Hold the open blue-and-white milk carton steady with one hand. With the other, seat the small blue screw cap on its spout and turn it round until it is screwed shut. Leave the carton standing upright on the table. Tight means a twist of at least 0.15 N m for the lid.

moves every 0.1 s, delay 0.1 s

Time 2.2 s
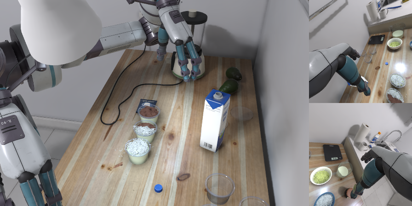C537 R449614333500600500557500418119t521486652i530630654m506630655e329589315 L513615449501600499444501583119t521514652i530370654m506370654e496633559

hold
R500501500 L500501500
Re499499500 Le498498501
R500501500e499496500 Le497496503
Re498493500 Le496494505
R500501500e497492500 L500501500e495493507
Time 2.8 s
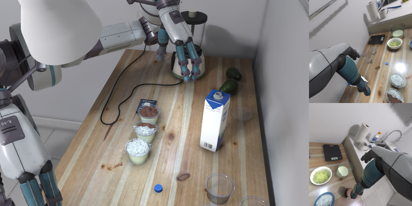C537 R449614333500600501557500418119t521486652i530630654m506630655e328587315 L513615449501600500444501583119t521514652i530370654m506370654e495632560

Re497492500 Le494492508
Re497491500 Le493490508
Re497488500 Le493489508
Re496488500 Le492489509
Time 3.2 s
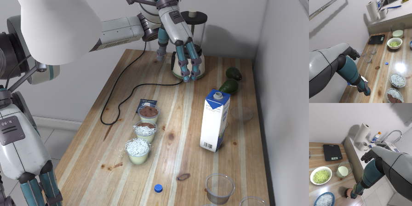C537 R450614333500600500557500418119t521486652i530630654m506630655e328585315 L513615449501600500444501583119t521514652i530370654m506370654e494629562

Re497488500 Le493489509
Re497489501 Le493489508
Re498490500 L500500500e494491507
R500499500e498489500 Le494490506
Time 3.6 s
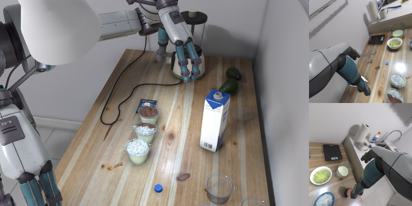C537 R449614333500600501557500418119t521486652i530630654m506630655e326579315 L513615449501600500444501583119t521514652i530370654m506370654e490624566

Re498490500 Le494491506
hold
R500500500e499495500 Le497495503
L500499500
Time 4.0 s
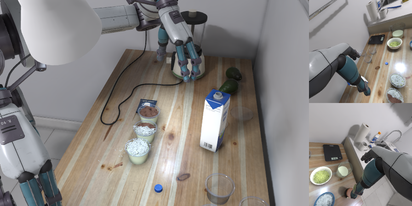C537 R449614333500600501557500418119t521486652i530630654m506630655e326576315 L513615449501600500444501583119t521514652i530370654m506370654e488621568

L500498500
hold
hold
hold
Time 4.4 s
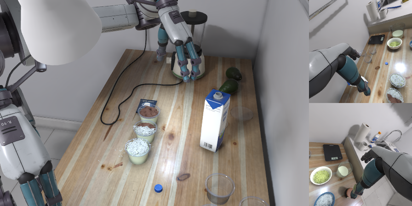C537 R449614333500600501557500418119t521486652i530630654m506630655e325575315 L513615449501600500444501583119t521514652i530370654m506370654e488621568

hold
hold
Li498500500m500515500
Li495500500m500548488
Li493500499m502568459
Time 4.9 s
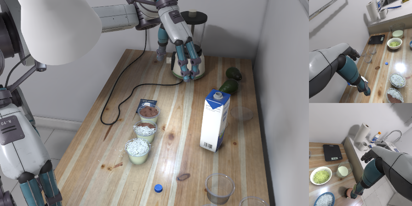C537 R449614333500600501557500418119t521486652i530630654m506630655e325575315 L513615449501600500444501583112t521514652i528371654m506392653e488621568

Li494500499m503554442
Lm503525455
Lm501506479
Lm500501494
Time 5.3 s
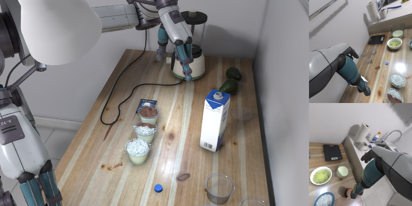C537 R449614333500600501557500418119t521486652i530630654m506630655e325575315 L513615449501600500444501583085t521514652i522371653m509445596e488621568

hold
R500501501 L500501499t500498500i500509502
R502504503 L499505496t500495501i500512502
R505509506501499499500 L497511491500499500500t500492501i500513501
R510514510502499498500 L494523482500497500500t500491501i500511500
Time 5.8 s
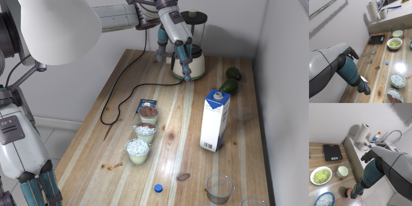C537 R450615334501600501557500418119t521486652i530630654m506630655e326576315 L513616448501600500444501583076t522510653i522381654m508446593e488620568

R513517513503498497500 L491533473500496500500t500490500i500510500
R515516517504498496500 L488540466500495500500t500490500i500510498
R517512519504498496500e511508500 L487543464500495500500t500489500i500511493
R518508520504498496500e513505501 L486545464500495500500t500490500i501510487
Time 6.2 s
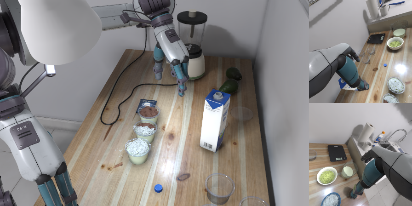C537 R455621340505600505559501419119t521486652i530630654m506630655e330581315 L509629437500600500439500579056t522497653i522396653m508446593e492616564

R518505521504498496500 L487545465500495500500t500490497i502509484
R518505521505498496500 L488545466499495500500t501490490i503509489
R518506520505497496500 L489547468499494500500t502489483i501504494
R519505520504497495500 L490547471499495499500t502491483i501504498
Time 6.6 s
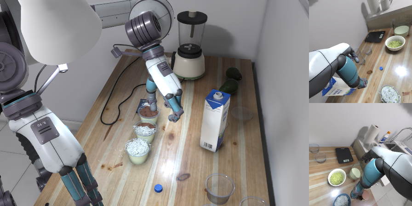C537 R463623349509599511561503421119t521486652i530630654m506630655e337584315 L504648423500600501433499575035t523483647i525409636m508446593e499606555

R518503520504498495500e514506502 L491548475499495499500t501491490
R518504522504498495500 L492548480499496500500t500496496i500503500
R518503521505498496500 L494549484499496500500
R519503521504497496500 L497548488499496500500t500499499
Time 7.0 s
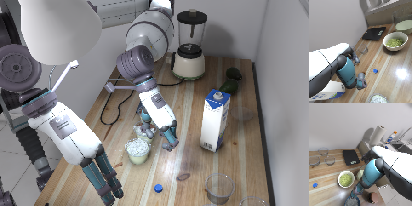C537 R470625357515597517564504423119t521486652i530630654m506630655e342587316 L501667413500600501429499570024t524473633i525412635m508446593e505599544

R519504520504497496500e514508503 L498550492500496499500t500498500
R518505520504498495500e513509503 L498549495500497499500t500499500i500501500m500500499
R518504521505498495500e514508504 L498545496499498500500t500499500i500499500e509502478
R518503521505498495500 L499534497499498500500i500499500e507504485
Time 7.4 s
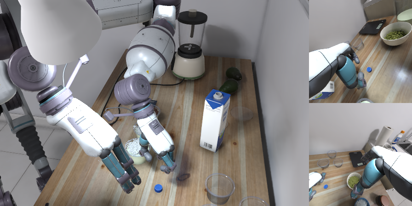C537 R478626366520595524567505426119t521486652i530630654m506630655e348590318 L500687410500600501425500567022t524472633i525413635m508445593e510597533

R518505520504498496500 L500524499e504505490
R515503517503498496500 L500510499m500500501e503501495
R511502513503498497500 Le500500499
R505501507
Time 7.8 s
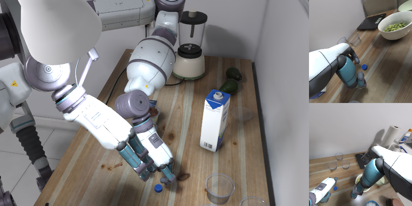C537 R485627374524593529569505428119t521486652i530630654m506630655e353594319 L500695409500600500424500565022t524471633i525412635m508446593e511598530

hold
hold
hold
R500500500 L502503497
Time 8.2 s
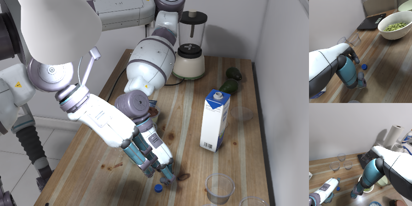C537 R485628375524592531570505429119t521486652i530630654m506630655e354594319 L499695409500600500424500565022t524471633i525412635m508446593e511598530

L503507494
L504512491
L505515490
L503514493
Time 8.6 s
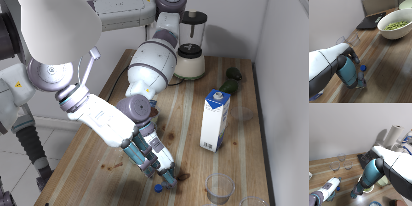C537 R485628375524592531570505429119t521486652i530630654m506630655e354594319 L501699406500600500424500565022t524471633i525412635m508446593e513598525

L502512498
L500510500
L500508500
L500505500
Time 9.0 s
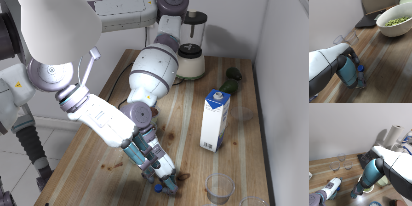C537 R485628375524592530570505429119t521486652i530630654m506630655e354594319 L501703405500600500424500565022t524471633i525412635m508446593e514598522

hold
hold
hold
Rt500503501i500497501m500497500 L499502500t500497500i500503500
Rt500505501i500495501m500495500 L499504499t500495500i500505500
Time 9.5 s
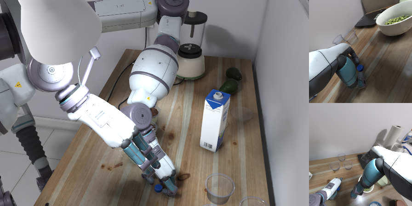C537 R485628375524592531570505429119t521487652i530629654m506630654e354594319 L501704405500600500424500565021t524471633i525413635m508446593e514598522

Rm500495500 L500504499i501505500
Rt500504501i500495500m500495500 Li501505500
Rt500505500i500496500m500495500 Li500505500
Rt500503501i500499500m500499500 Lt500499500i500504500
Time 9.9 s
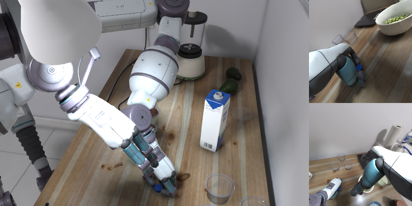C537 R485628375524592531570505429108t522493654i530621655m506623654e354594319 L501705405500600500424500565013t524466633i526419635m508446593e514598521

Rt500507501i500497501m500499500 Lt500498500i500504500
Rt500501500i500499500m500498500 Lt500501500i500500501
Rt500503500i500497500 Lt500498499i500502499m500500498
Rt500507501i500495501m500496500 Lt501495498i501505498m500501496
Rt500498500i500501500m500499500 Lt501492497i501507497
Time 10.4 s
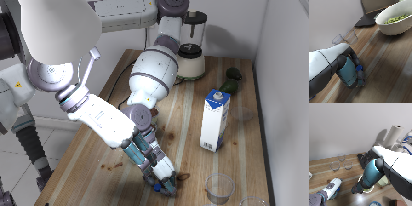C537 R485628375524592531570505429102t522498654i530619655m506621654e354594319 L501705405500600500424500565013t524466633i526421635m508445593e514598521

Rt500496499m500501500 L500499500m500500496
Ri500503499 L500493500t500492498i501508498m500500496
Rm500501500 L500486501m500500496
L503477503500498500500m500500496
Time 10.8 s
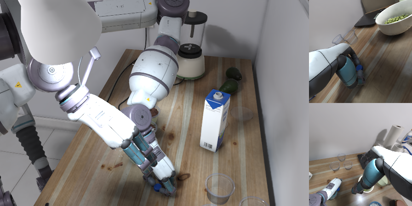C537 R485628375524592531570505429104t521496654i530620655m506620654e354594319 L501703405500600500424500565010t524464633i526422635m509446587e513598523

L506471507500497500500m500500496
L512464513500495500500
L517459519500494500500t501493497i501508496m500500496
L520455524500492500500
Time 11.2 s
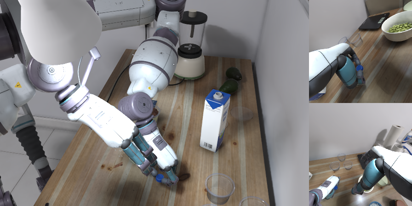C537 R485628375524592531570505429104t521496653i530620655m506620654e354594319 L505691409500600500421500561009t524464633i526422635m509446582e509598534

R500499500 L522454526501491500500
L523454526501491500500m500498498
R500500500 L523453526501491500500
R504502504501500499500 L523453526501491500500e485513527
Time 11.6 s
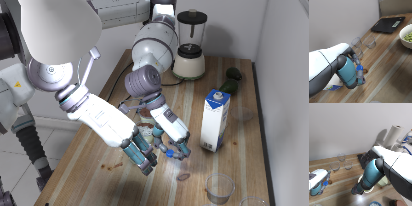C537 R485627375524592531570505429104t521496653i530620655m506620654e354594319 L513672419500600499414500552010t524464633i526422635m509445579e502604550

R508504510502499498500 L524453527501490500500e488511522
R517508519503498496500 L524453526501490500500e490508517
R524513527505497495500 L524454527501491500500e491508514
R531515534507496494500 L526456527501491500500
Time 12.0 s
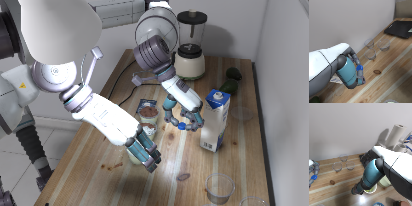C537 R490629380527590534571505430104t521496653i530620655m506620654e359598321 L522653430500600499408500540010t524464633i526422635m509444578e497609558

R533516537508496493500 L527461530501489500500
R534516539508496492500e527529514 L530470533501488500500
R535516539508495491500e526528515 L532481536501487499500
R535515539508495491500e526529517 L533493538501487499500
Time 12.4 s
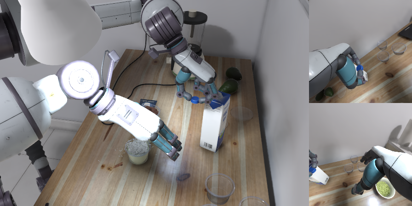C537 R503635396532583545576506435104t521496653i530620655m506620654e370609327 L533639443499600500403500526010t524464633i526422635m509444578e493613563

R535517539508496491500e526532519 L533503538501487500500
R535517539508496491500e526532521 L532507536501488500500
R535517539508496491500e526533523 L529508533501488499500
R535517539509496492500e525534525 L522506525500491499500
